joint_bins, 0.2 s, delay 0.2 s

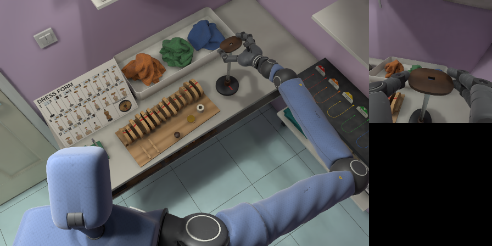R joints 57 53 -66 90 -19 2 151, 1008 -242 356, 69 63 -35, 70 -71 11, 93, tips 0 -60 177, 15 48 178, -15 64 178. Torso joints 912. Base. Camera -58 -271 1668, 44 12 -89, 16 -99 -5

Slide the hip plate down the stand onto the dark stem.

127 127 128 127 129 128 127 130 128 128 128 128 128 128 128 128 128 128 128 128 128
